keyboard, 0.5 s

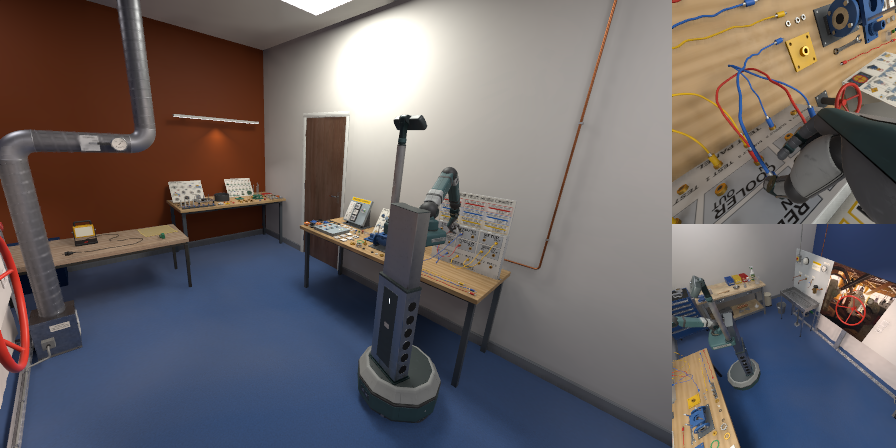R 988 630 2086, 68 73 -11, -55 60 59, 14, tips 15 26 124, 16 68 125, 6 44 72. Base. Camera 1711, 2 28 96, 100 -5 0

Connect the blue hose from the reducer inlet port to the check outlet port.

> a58 r13 s12 i5 e10 j3 middle 0 0 1
